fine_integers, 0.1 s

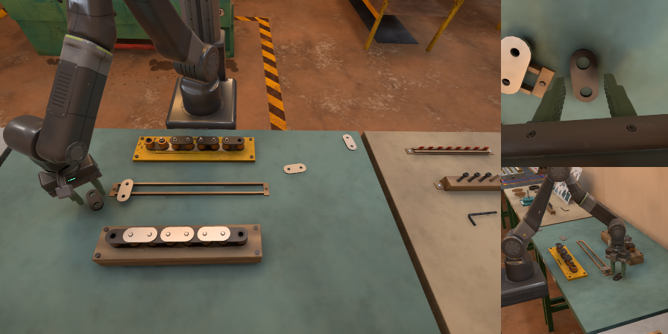R 493 -255 28, 0 0 -100, 56 -83 0, 45. Base. Camera 837 140 626, -60 5 -80, 2 100 5
49285,-25499,2806,30023,9235,-54,4459,0,0,0

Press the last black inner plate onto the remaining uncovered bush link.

49258,-25497,1702,30007,9231,-24,4459,-9,-8,0
